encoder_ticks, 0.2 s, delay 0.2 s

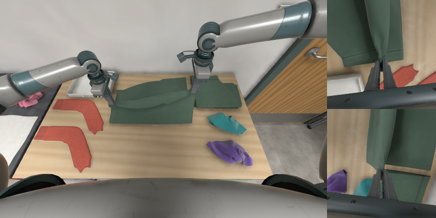R joints 102 33 -113 113 92 -71 -13, 549 -144 1010, 0 0 -100, 100 1 0, 6. L joints 63 51 -76 109 72 -88 -33, 553 290 905, -1 0 -100, -100 0 1, 9. Torso joints 802. Base. Head 0 58. Camera 130 1 1512, 52 0 -85, 0 -100 0
3204,2428,763,3337,3099,1243,1903,6,2764,2628,1178,3290,2864,1046,1668,9,802,0,0,2048,2049,2707

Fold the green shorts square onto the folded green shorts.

3209,2431,763,3350,3096,1243,1913,6,2764,2634,1179,3303,2862,1044,1676,6,802,26,0,2048,2049,2706
